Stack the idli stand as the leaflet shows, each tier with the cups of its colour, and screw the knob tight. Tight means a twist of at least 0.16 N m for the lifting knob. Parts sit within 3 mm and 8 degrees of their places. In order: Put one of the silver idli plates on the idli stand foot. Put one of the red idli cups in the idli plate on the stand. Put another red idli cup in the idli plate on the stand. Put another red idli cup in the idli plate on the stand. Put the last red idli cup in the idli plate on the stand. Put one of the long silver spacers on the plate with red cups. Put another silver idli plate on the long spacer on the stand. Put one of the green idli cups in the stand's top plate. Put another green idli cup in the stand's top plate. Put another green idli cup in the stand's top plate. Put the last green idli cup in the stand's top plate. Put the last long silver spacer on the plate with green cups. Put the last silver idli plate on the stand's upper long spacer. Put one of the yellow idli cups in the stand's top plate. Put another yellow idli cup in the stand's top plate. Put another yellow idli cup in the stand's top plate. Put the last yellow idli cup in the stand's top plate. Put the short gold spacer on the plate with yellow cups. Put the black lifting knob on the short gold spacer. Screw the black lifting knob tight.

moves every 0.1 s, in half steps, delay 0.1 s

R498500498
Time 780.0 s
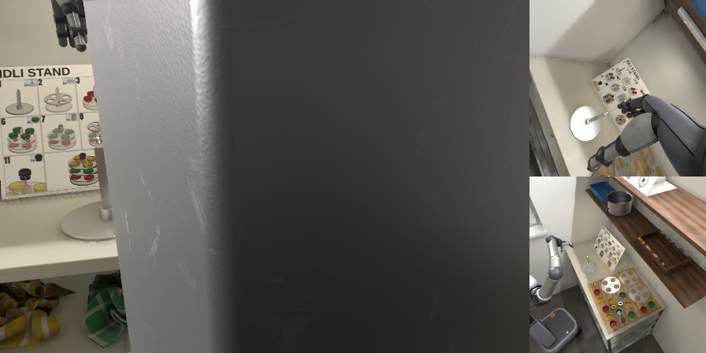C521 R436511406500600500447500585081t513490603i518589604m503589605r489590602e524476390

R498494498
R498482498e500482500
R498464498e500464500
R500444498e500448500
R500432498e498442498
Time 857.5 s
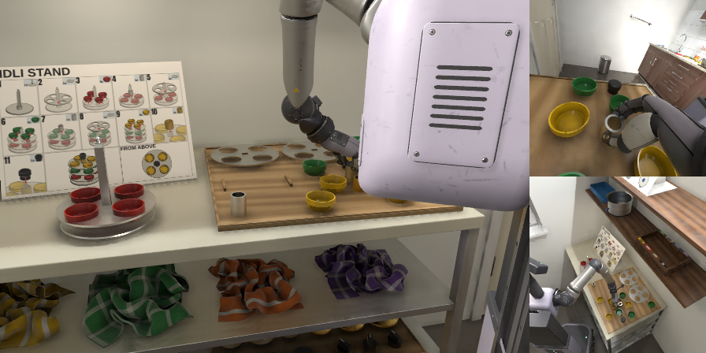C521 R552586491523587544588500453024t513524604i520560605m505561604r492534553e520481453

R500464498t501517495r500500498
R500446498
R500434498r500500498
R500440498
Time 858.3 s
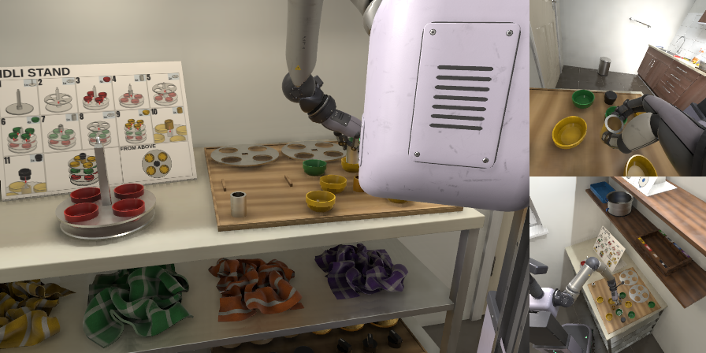C521 R552575491523587544588500453024t513523604i520559605m505560604r492534548e523472449

R472470488500484500500e484476470
R444444476500466500500r500501500
R406424462500444500500
R382422451500428500500
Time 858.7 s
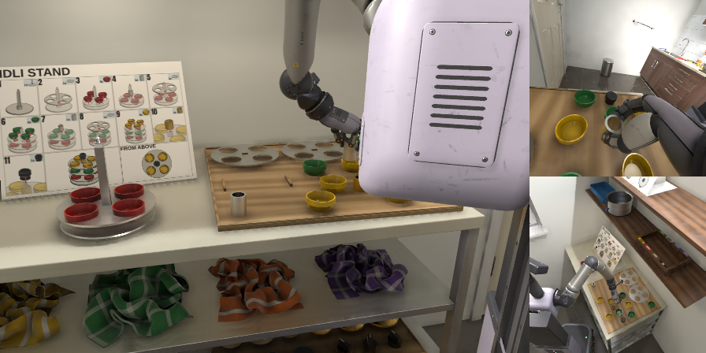C521 R548572490520587546591500459024t513523604i520559605m505560604r492535547e521468445

R366428445502416500500
R360434444500410500500
R357440443500406500500
R355442443500404500500e503456390
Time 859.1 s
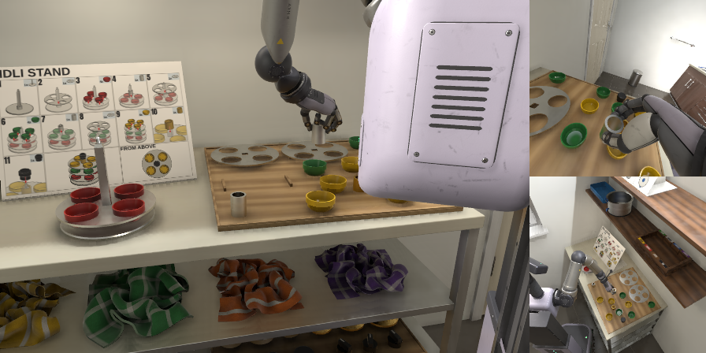C521 R528560482499587550600501501024t513523604i520559605m505560604r492536547e517457427

R353446443500404500500e511464400
R351448442500402500500e516470411
R348452444500402500500e521474429
R348454444500400500500e522478443
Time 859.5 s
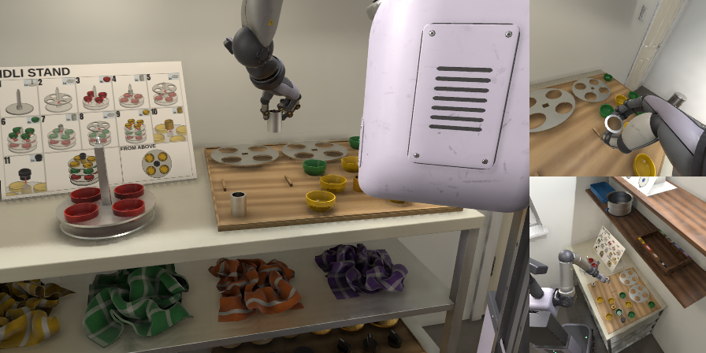C521 R503551473474587543585500552024t513523604i520559605m505560604r492536547e518451411

R346458445500398502500e521484459
R344460445500396502500
R344462445500396502500
R342466444500396500500
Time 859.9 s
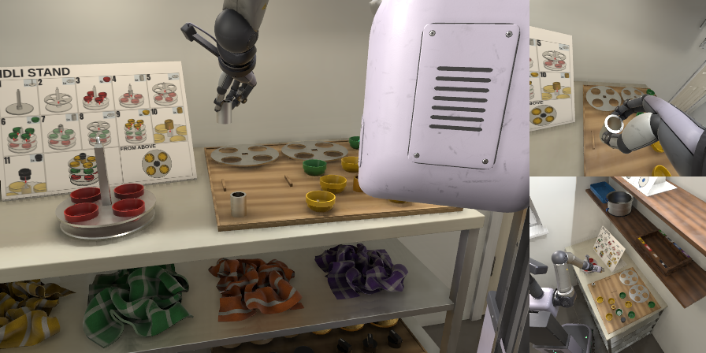C521 R478544464455587522544500590024t513523604i520559605m505560604r492536547e521448403

R340470444500394500500
R338474446500392500500
R336482445500392502500
R339492448500394502500
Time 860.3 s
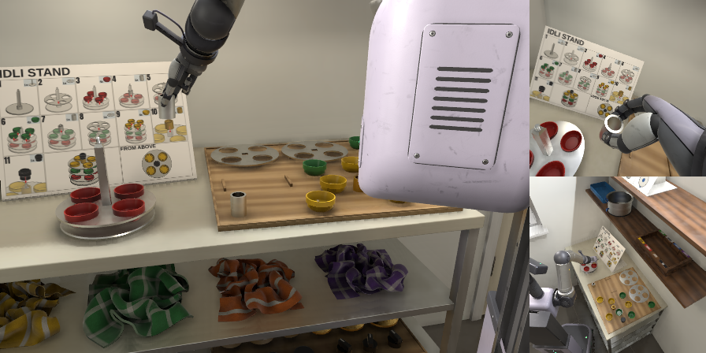C521 R452540454451587493487500599024t513523604i520559605m505560604r492536547e521448408

R362514457500408502500
R392532467500428502500
R434530482500454502500
R467518493499478504500
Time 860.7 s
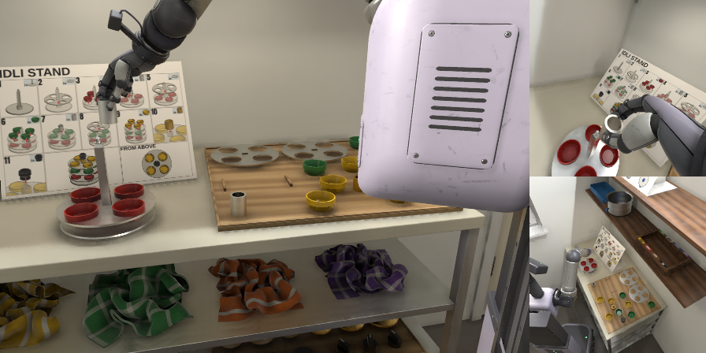C521 R429541445462587469438501578024t513523604i520559605m505560604r492536547e516456424

hold
hold
hold
hold
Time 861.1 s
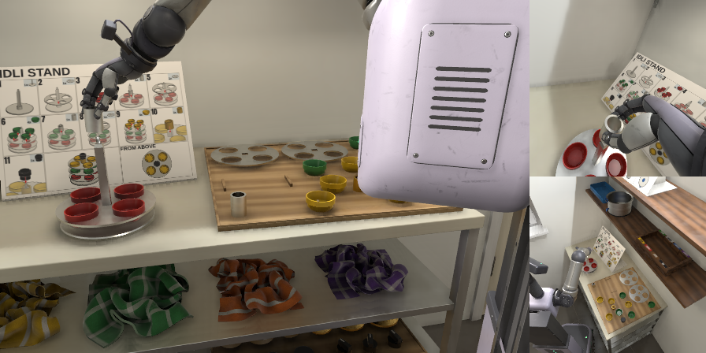C521 R425544444464587465430500572024t513523604i520559605m505560604r492536547e515461430

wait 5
R503498496
hold
hold
hold
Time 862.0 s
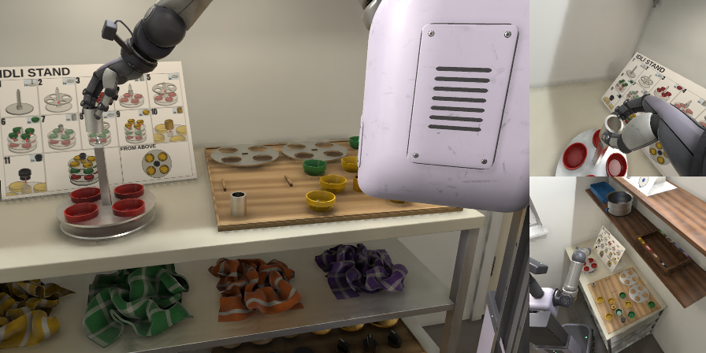C521 R425544444464586465431500572024t513523604i520559605m505560604r492536547e515461430

R505512495505500497500
R506526493507500495500
R506538493509500496500
R503544495t502518494m499492498
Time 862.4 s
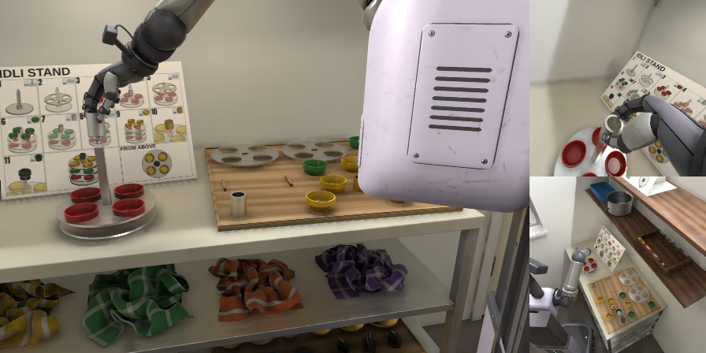C521 R425546444465588467431500572024t513523604i520559605m505560604r492536547e514461430

R502550498502500498500
R502554498
R500564498
R500572498
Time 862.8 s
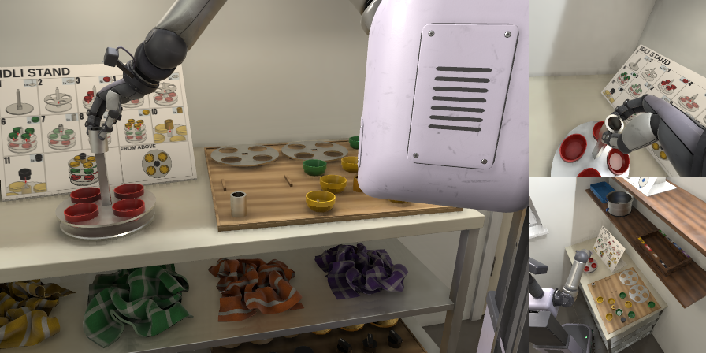C521 R426555444466589469431499572024t513524604i520560605m505561605r492536547e512465434

R500578498
R502580498
R502580498
R502578498
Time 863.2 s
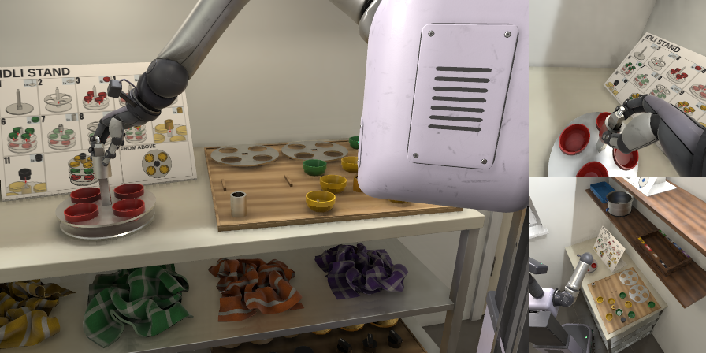C521 R425567444466589468431499572024t513524604i520560605m505561605r492536547e510475441

R502570498
R500558498
R502536498e498538518
hold
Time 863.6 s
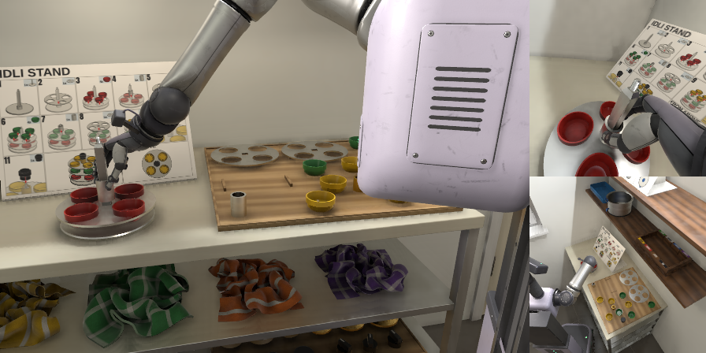C521 R425579444466589468431499572024t514524604i520560605m505560605r492536547e508485446

R502504498
hold
hold
Rt500513496i500493499m500493498
R502496498t500504499i500498500m500498500
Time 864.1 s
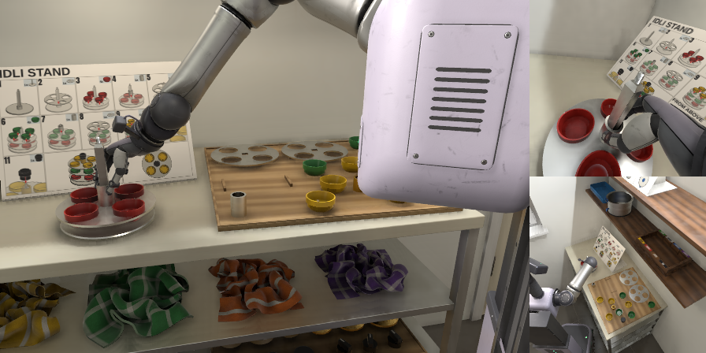C521 R426580444466589468431499572024t514524604i520560605m505560605r492536547e508488447

Rt500499500i500501500m500501500
R504490499t500498500i499502500m500502500
R513468507t500497500i500503500m500503500
R525438519t500496500i500504500m500504500
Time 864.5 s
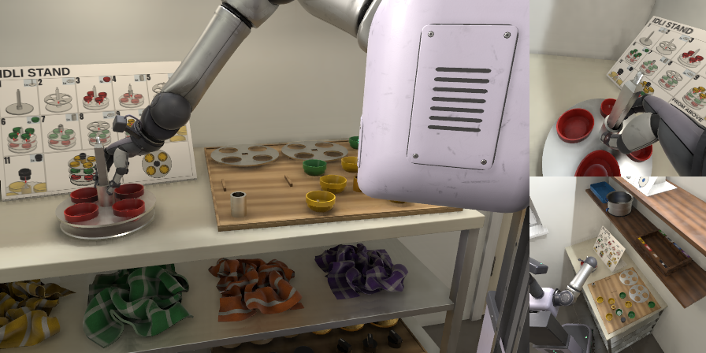C521 R426580444466589468431499572028t514522604i520562605m505562605r492536547e508487447

R537412530500502500500t500490500i500508500m500506500r500499504
R549402539502508498500t499491500i500506500m500504500r500498505
R576418555505528495500i500502500r500498505
R603446573506552489500m501501500r500499504
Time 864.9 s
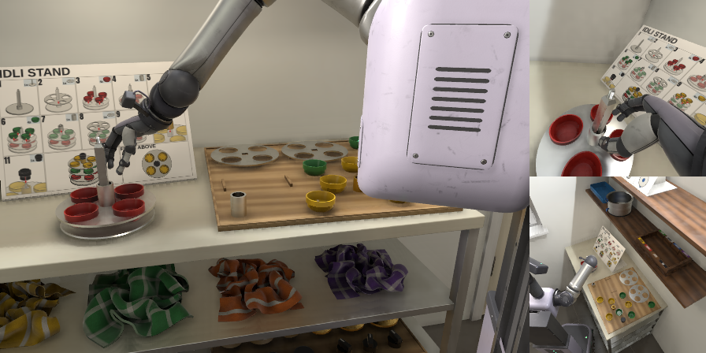C521 R430569448466589469432499573043t513513604i520569605m505568605r492535551e514477447

R627472588507570485500t500498500r500500503
R637488598508580483500e525438458
R640496601508582483500r500500501e513452460
R640502601506582481500e500464459
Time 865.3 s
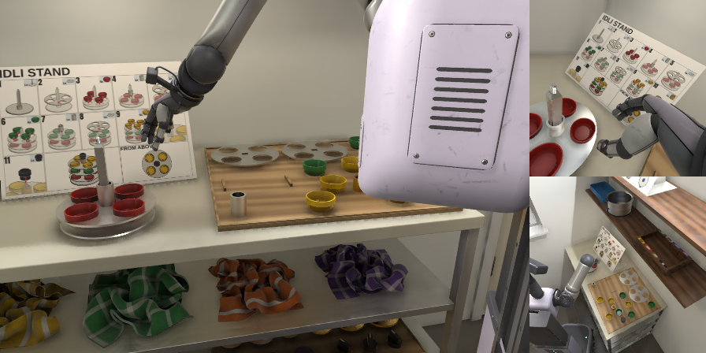C521 R448562462463592483458500591046t513510604i520568605m506569605r492534555e521465441

R640506601504582480500
R640508601502582480500
R640510603500584480500
R638512604498584481500e489510504
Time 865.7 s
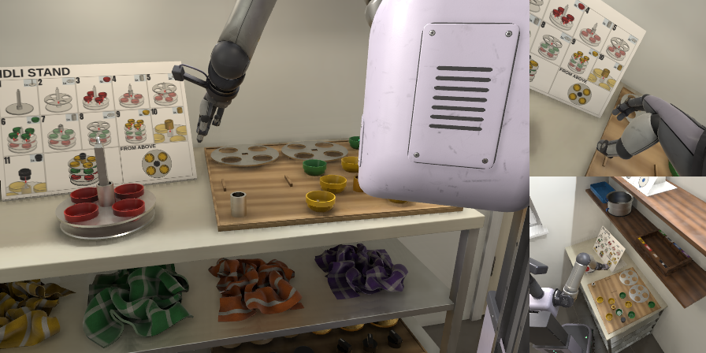C521 R470563479469595500501500600046t513510604i520568605m506569605r492534555e521460436

R638514604496582481500e507522534
R638518602493582482500
R638520602492582482500
R638522602489582485500
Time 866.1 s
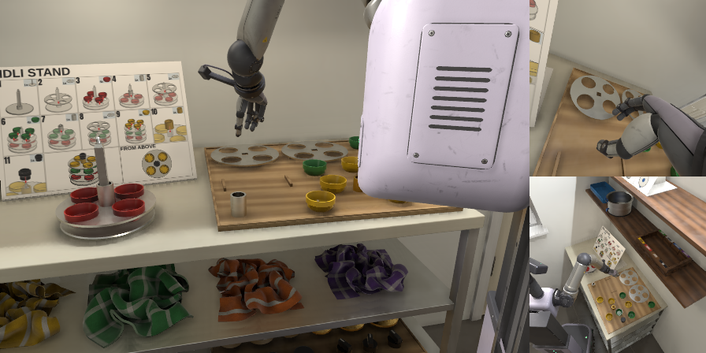C521 R493565496481598510545500589046t513510604i520568605m506569605r492534555e522462439

R636524602486582487500
R636528602486580489500
R636532602484580488500
R632538599486576491500
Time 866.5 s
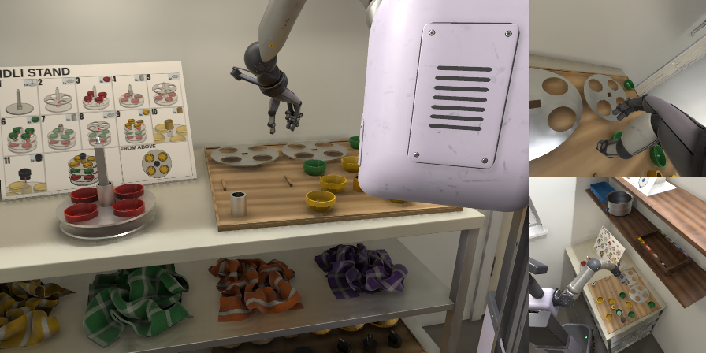C521 R515569513493599508580500560046t513510604i520568605m506569605r492534555e530471452

R615548585487568493500
R594550569491554496500
R561538541494534499500
R532518521498518500500
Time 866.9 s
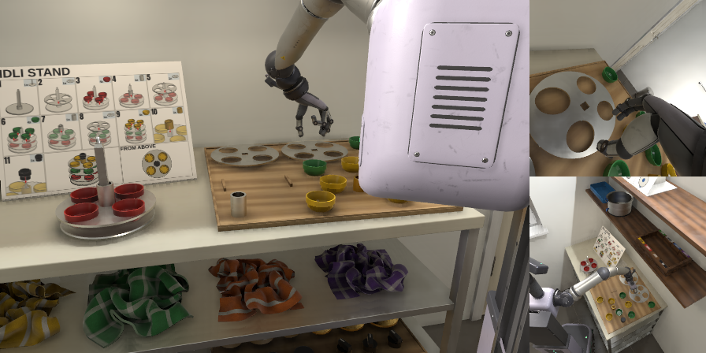C521 R534577528500600501597500525046t513510604i520568605m506569605r492534555e537490463

hold
hold
R500498498
hold
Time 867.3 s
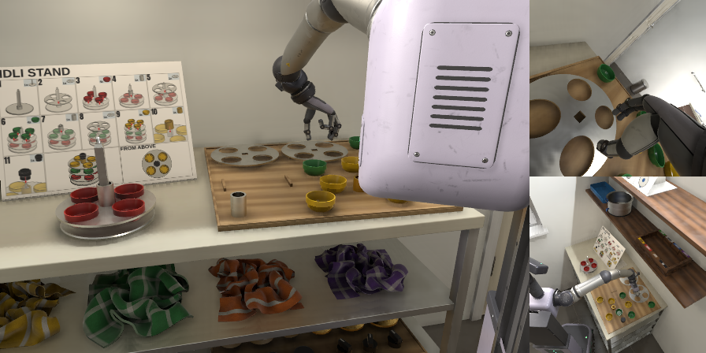C521 R538579530500600500599500517046t513510604i520568605m506569605r492534555e538496465

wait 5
R498498498
hold
hold
hold
hold
Rt500498501i499503501m499496499
Rt499492501i497510501m499485491
